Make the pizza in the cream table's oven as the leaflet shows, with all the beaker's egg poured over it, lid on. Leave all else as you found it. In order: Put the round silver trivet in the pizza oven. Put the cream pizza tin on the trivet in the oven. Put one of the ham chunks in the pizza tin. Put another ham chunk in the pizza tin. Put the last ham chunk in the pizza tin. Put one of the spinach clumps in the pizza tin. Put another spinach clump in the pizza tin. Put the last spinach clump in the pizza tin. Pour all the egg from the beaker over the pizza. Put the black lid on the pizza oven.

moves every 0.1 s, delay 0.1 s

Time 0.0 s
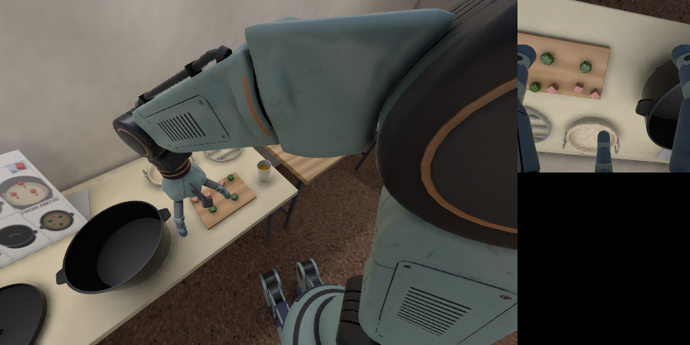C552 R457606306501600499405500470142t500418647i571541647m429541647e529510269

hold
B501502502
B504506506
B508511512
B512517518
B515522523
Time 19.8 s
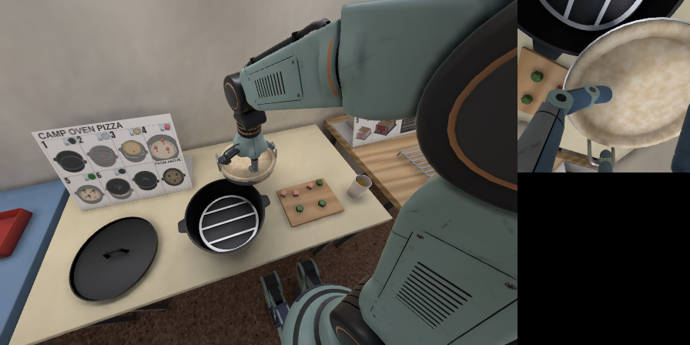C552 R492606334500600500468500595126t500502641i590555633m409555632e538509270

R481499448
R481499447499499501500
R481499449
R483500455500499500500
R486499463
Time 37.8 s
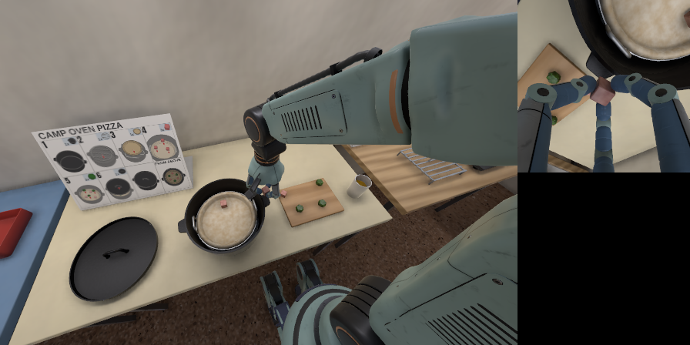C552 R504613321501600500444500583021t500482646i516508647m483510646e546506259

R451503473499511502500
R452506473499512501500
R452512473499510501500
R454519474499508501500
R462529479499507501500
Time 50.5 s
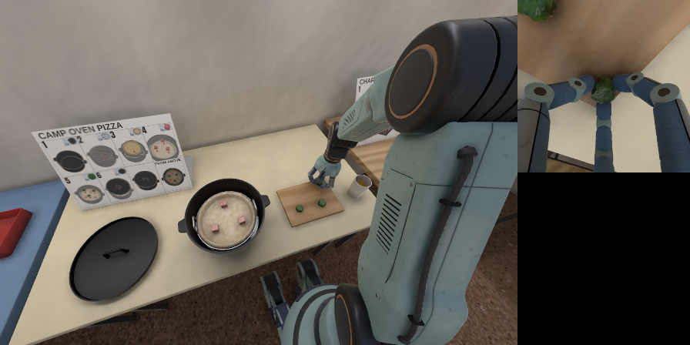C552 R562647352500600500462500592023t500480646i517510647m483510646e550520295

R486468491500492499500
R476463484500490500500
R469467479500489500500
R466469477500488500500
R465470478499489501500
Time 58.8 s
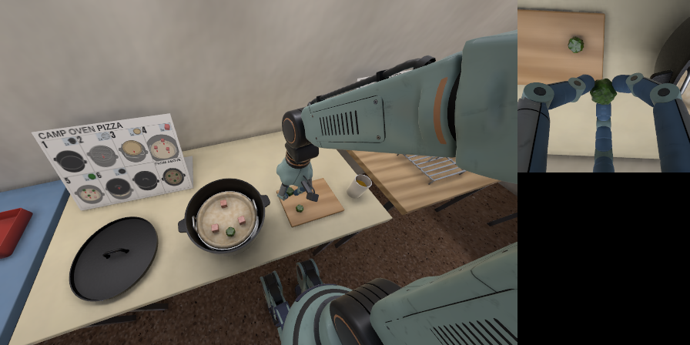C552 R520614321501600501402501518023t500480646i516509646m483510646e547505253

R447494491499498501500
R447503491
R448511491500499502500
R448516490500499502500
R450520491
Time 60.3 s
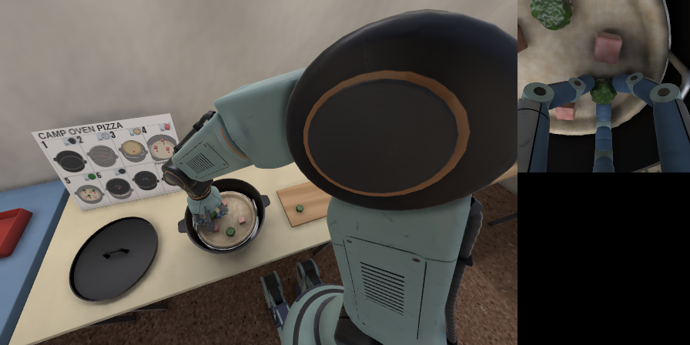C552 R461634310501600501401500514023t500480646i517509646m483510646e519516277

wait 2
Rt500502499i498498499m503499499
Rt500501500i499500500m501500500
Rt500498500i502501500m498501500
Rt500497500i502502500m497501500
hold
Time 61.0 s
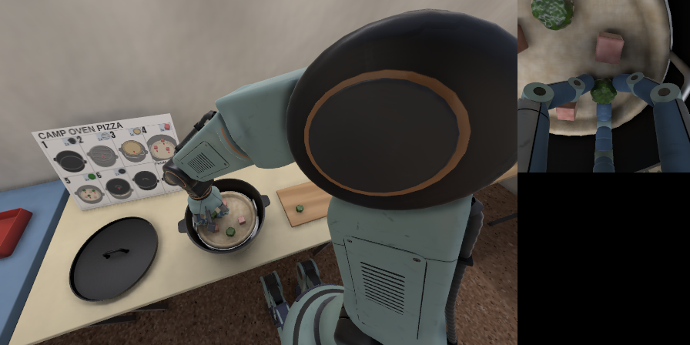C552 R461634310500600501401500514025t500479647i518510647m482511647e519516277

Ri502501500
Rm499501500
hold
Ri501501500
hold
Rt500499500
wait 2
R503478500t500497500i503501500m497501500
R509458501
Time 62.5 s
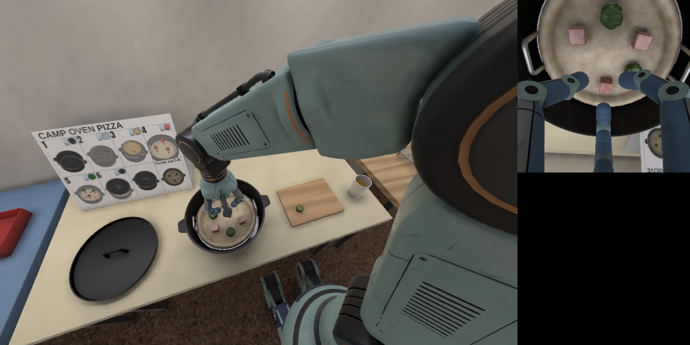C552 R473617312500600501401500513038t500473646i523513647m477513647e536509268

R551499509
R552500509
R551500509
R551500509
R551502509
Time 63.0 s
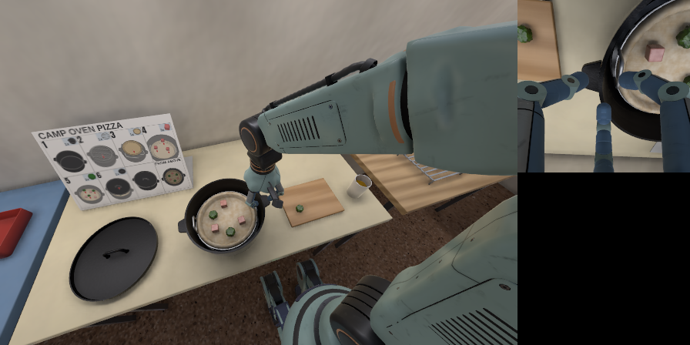C552 R503616317499600500401499513038t500473646i523514647m477514647e546505258

R551507509
R549514509500500498500
R542525508
R534535507
R522544504
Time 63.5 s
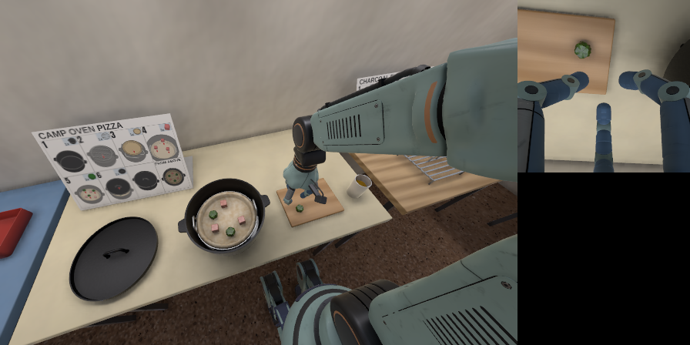C552 R529622321499600500401499514038t500473646i523514647m477514647e546505255

R512546502
R505530501
R502510500
hold
R500500500
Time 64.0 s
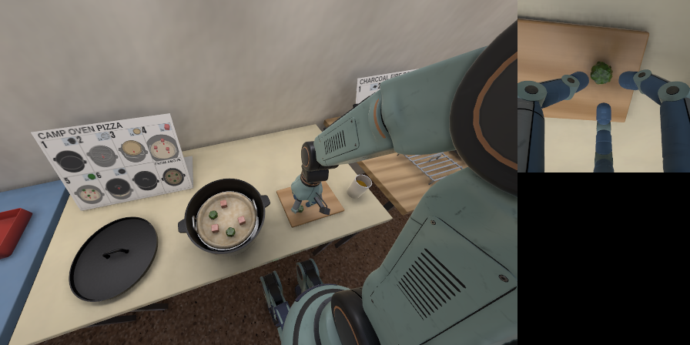C552 R536639322500600500401500513038t500473646i523514647m477514647e543508268

R500502501t500505500i496498500m505497500
R501511500
R502519500t500505500i496497500
R501520501t500505500i496497500m505497500
R501517500t500505500i496497500m505497500
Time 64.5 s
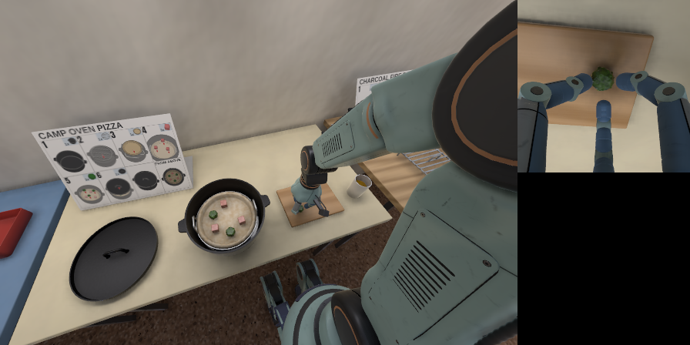C552 R536643323500600500401500514029t500478646i520512647m481511647e543509273

R500509500t500505500i496498500m505497500
R500503500t500502499i497499498m503498498
Rt500504498i494497497m506497497
Ri493497497
Ri494497498
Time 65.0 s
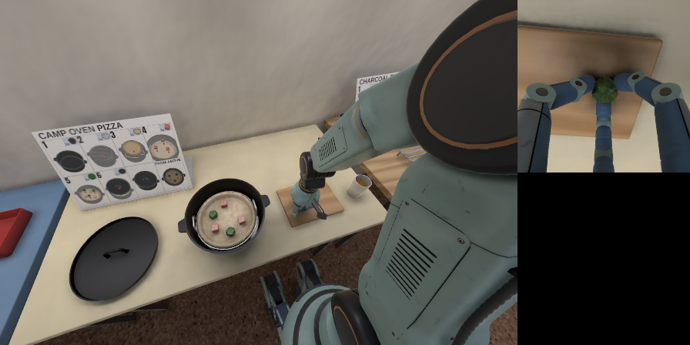C552 R537647323500600500401500514023t500481647i518510646m483510647e542511277

hold
hold
R493480499
R484459498500501500500
R476453497
R471455497500502500500
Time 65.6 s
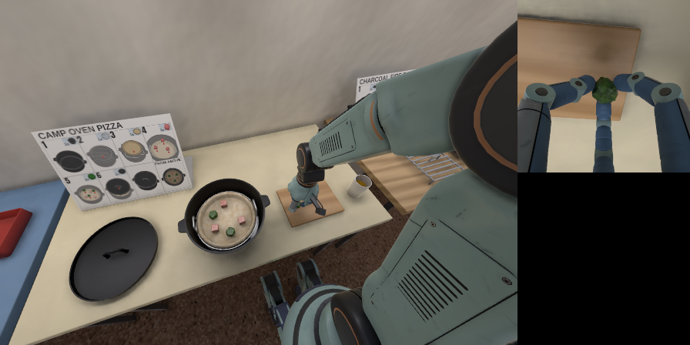C552 R532636322501600501401500514023t500481647i518510646m483509647e543508269

R467458497
R465460496499501501500
R461464496499502501500
R457472496
R451485496500502501500
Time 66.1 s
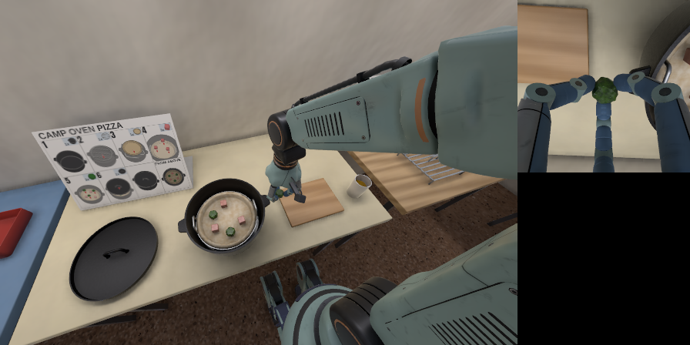C552 R513614320501600501402501518023t500481647i518510646m483510647e547505255

R448499495
R451515495499501501500
R456528496499502501500
R464536497
R471539497500501501500
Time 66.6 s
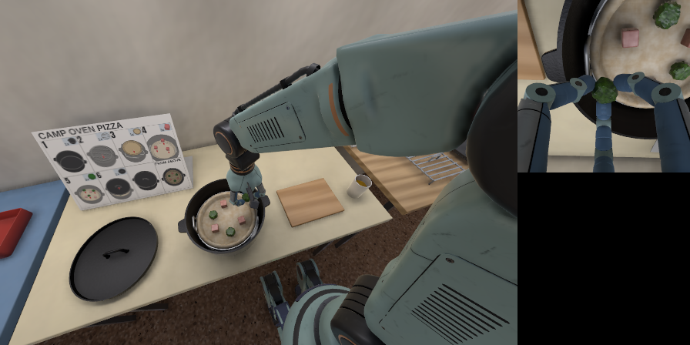C552 R487620318501600500402501521023t500481647i518510646m483510647e540507266

R483535498500501501500
R493526499
R498514500
R500505500
hold
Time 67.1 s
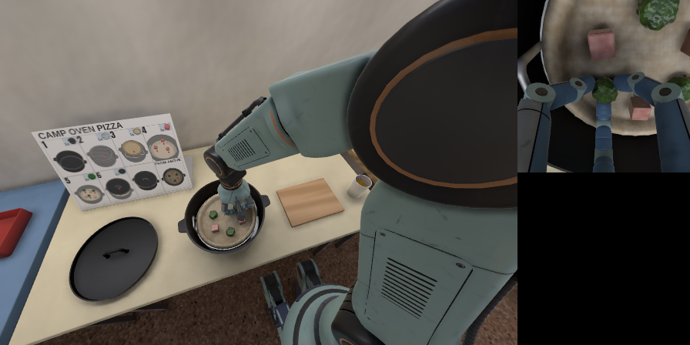C552 R481634317501600500402501522023t500481647i518510646m483510647e529512275

hold
Rt500503498i496498498m504498498
Rt500501499i498499499m502499499
Rt500499500i501501500m499501500
Rt500497500i503502500m497502500
Rt500496500i503502500m497502500
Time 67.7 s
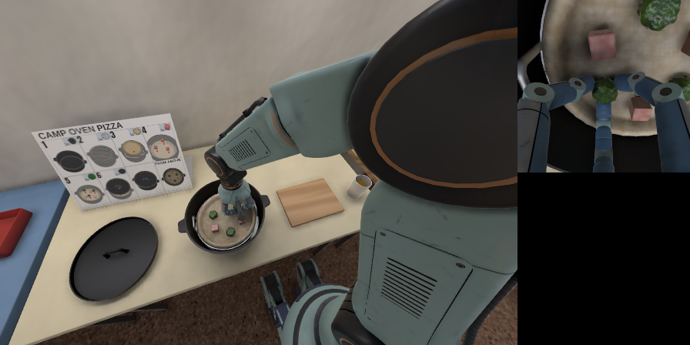C552 R481634317500600500402500522025t500480646i519511647m483510647e529512275

hold
Ri501500500
Ri499499500
hold
Ri499500500
Rt500499501
R501496500t500493501i505503500m494503500
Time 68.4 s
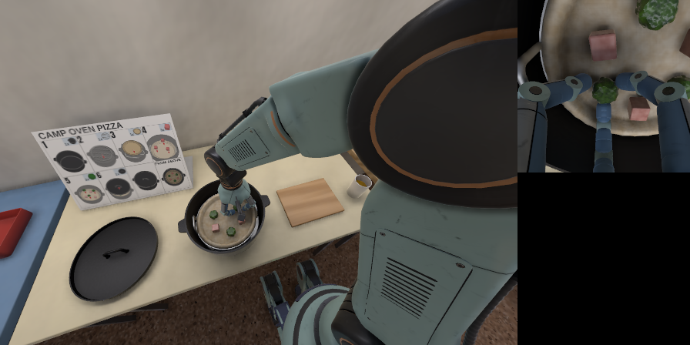C552 R481634317501600500402501522031t500477646i520512647m480512647e529512275

R502477500501500500500t500478500i515509500m484509500
R505457501t500469499i525514500m475514500
R518455503501500499500t500477499i522512500m479512500
R532462507501500498500
R544476510501500498500
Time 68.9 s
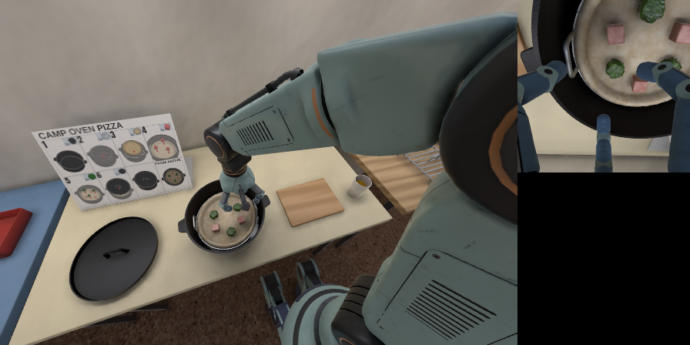C552 R486617318501600502402501522085t500447646i543525647m457525647e537508268

R551489511502500498500i502502500
R554496512502500498500
R554499512502500497500
R554500512502500497500
R555501512502500497500
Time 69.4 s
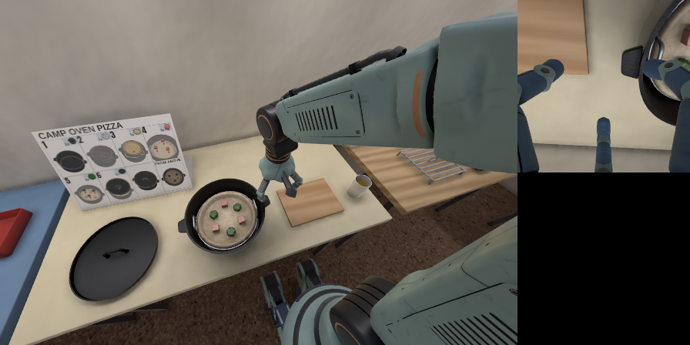C552 R514612324504600505402503522091t500446646i547527647m454526647e547505256

R555501512502501497500
R556501512502501497500
R555500512
R556500512502500497500
R556501512502500496500
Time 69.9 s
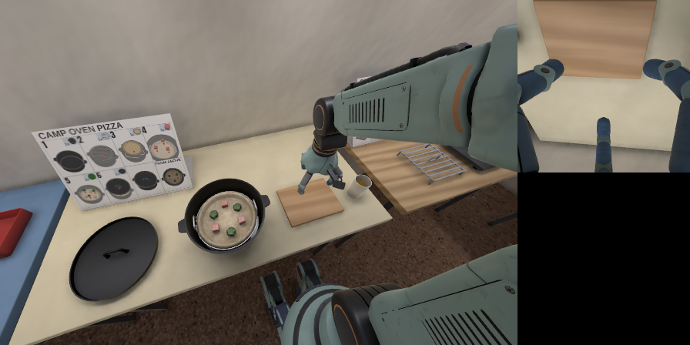C552 R544612331506600508403504522091t500446646i547527647m454526647e546505251

R554502512502500496500
R555504513503500497500
R555507512502500497500
R555510512
R554513512501501498500
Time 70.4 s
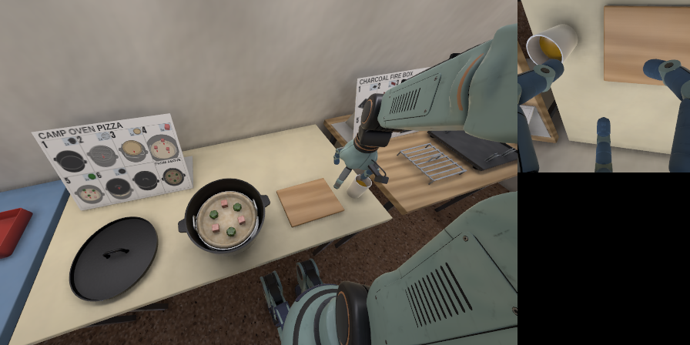C552 R574614337510599511403507522092t500446646i547527647m454527647e544506258

R553518512502501498500
R549519510
R530513506501500498500
hold
R501501500
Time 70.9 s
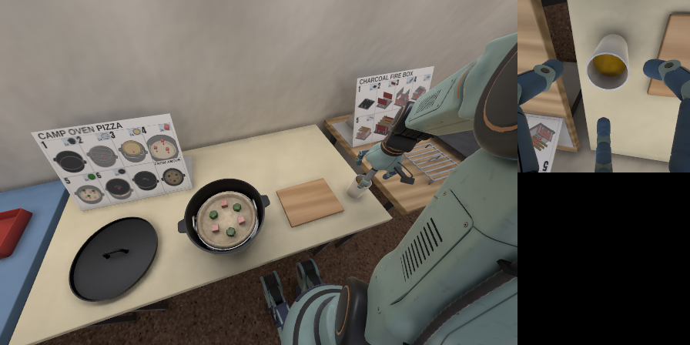C552 R596621342511599513403508523092t500446646i547527647m454526647e551509273

hold
R501503501t500506501i496498500m504498500
R500515501
R499527500t500505500i496497500
R499532500t500505500i496497500m504498500
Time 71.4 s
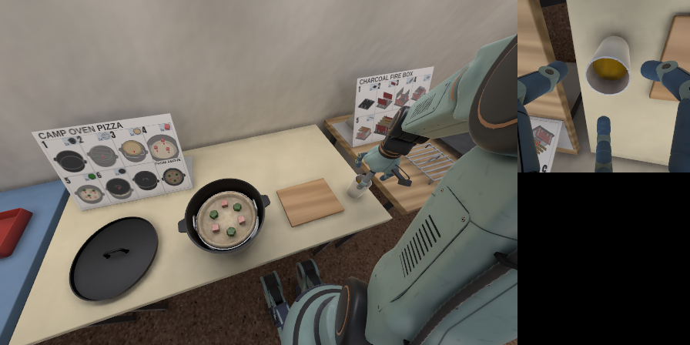C552 R596626342512598513403509523084t500451647i544526647m457525647e552510275

R500529500t500505500i496497500m504498500
R500523500t500505500i496498500m504498500
R500518500t500505500i496498500m504497500
R500510500t500505500i495498500m504497500
Rt500505500i495497500m505497500
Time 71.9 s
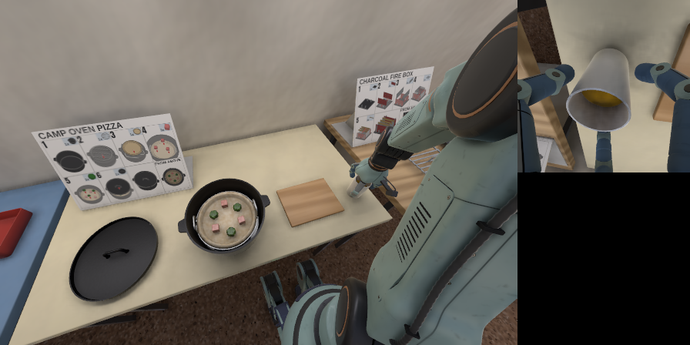C552 R596638342512598513403509523072t500457647i539522647m461523647e556513283

R500500500t500506500i495497500m505497500
Rt500506500i495497500m505497500
Rt500506500i495497500m505497500
Rt500501500i495497500m505497500
Ri495497500m505497500
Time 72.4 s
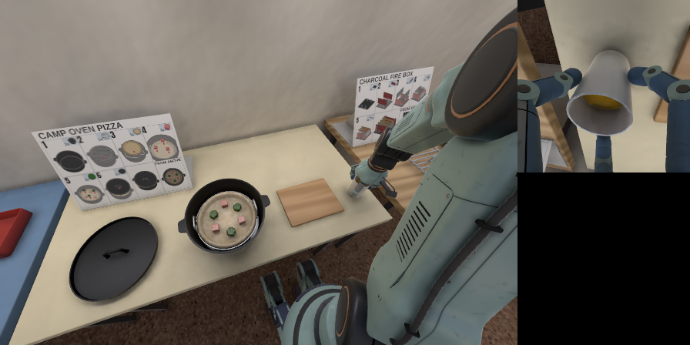C552 R596639342512598513403509523055t500466647i532518647m469518647e556514284

Rt500502499i498499499m502499499
Rt500508498i492495497m508496497
Rt500514496i486492494m515492494
Rt500515495i482490493m518490493
hold
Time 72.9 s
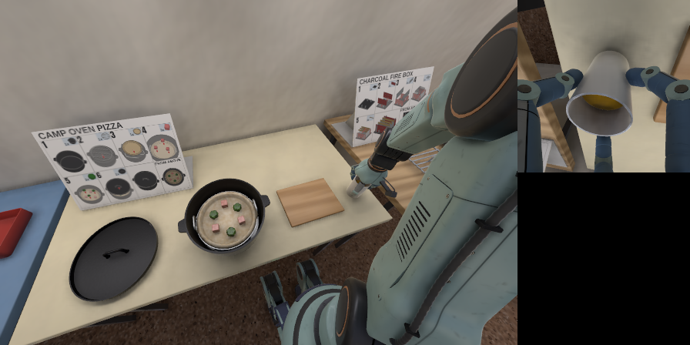C552 R596639342512598513403509523051t500467646i530517646m471517646e556514284

R499497499
R495485498t500513496
R489473496499500501500
R478471493497500502500
R468475490496500504500
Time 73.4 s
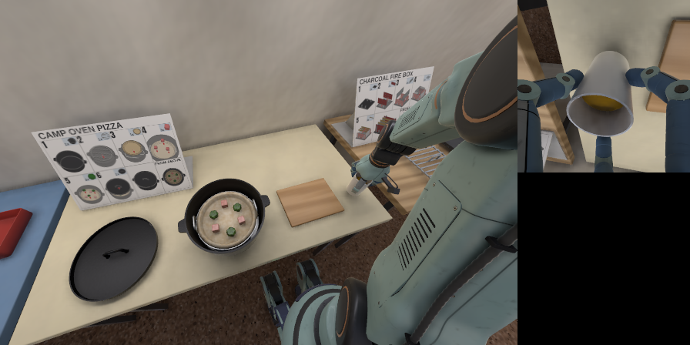C552 R592631341511599512403508523051t500468646i530517646m471517646e554511279

R463478488496500504500
R462478487495500504500
R460477487495500505500
R460478487496500505500i482491494
R461479487496500505500
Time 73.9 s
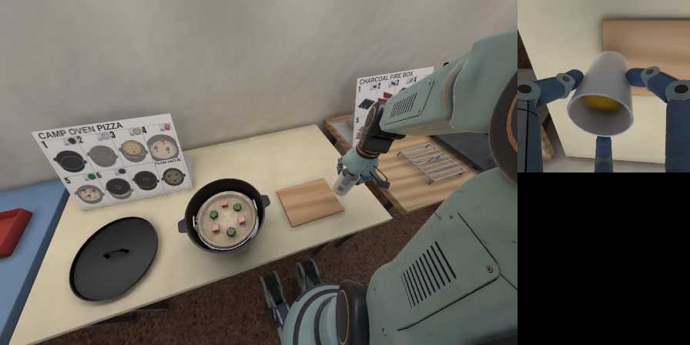C552 R571619334504600504403503523051t500468646i530517646m471517646e546507265

R461478487495499505500
R460479487495499504500
R459481487496500504500
R457483487496500505500
R457486486496500505500
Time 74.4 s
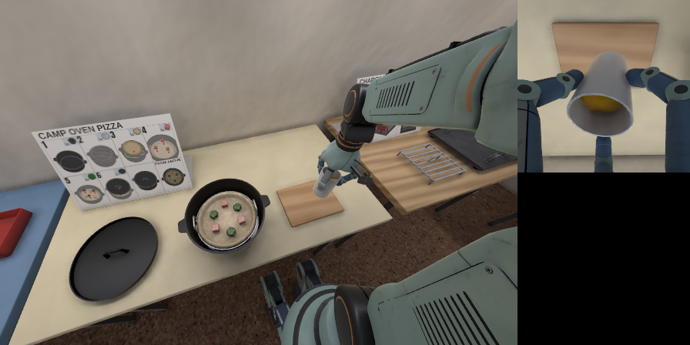C552 R550608326498600497402499522051t500468646i529517646m470517646e544505252

R456489486495500505500
R456491486495500505500
R456494486495500506500
R455497486495500506500
R455499486495500505500
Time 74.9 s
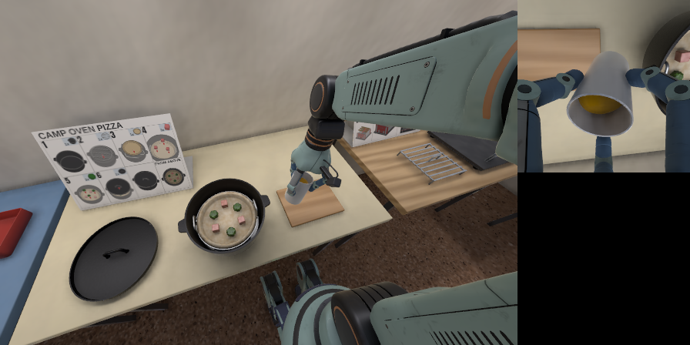C552 R526603318490599488403493522051t500468646i529517646m470517646e547504248

R455500486495500505500
R456500486496500505500
R456500485496500505500i482492494m518491494
R454500485495500505500
R454500486495500506500t500514496i483490494m517490494
